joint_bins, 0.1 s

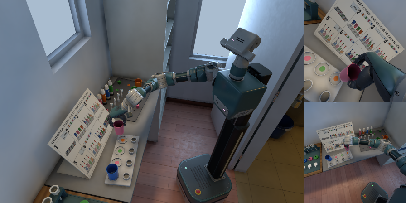R joints 65 31 -57 87 34 -91 61, 667 -137 140, -1 0 -100, 94 -33 -1, 49, tips 15 10 124, 24 75 125, 6 74 125, -10 42 56, -22 42 51. Torso joints 715. Base. Camera 749 643 1002, -26 -70 -66, -94 33 2

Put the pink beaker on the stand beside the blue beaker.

133 116 122 116 126 130 132 90 128 128 128 128 128 128 128 128 128 128 128 128 128 128 128 127 128 128 128
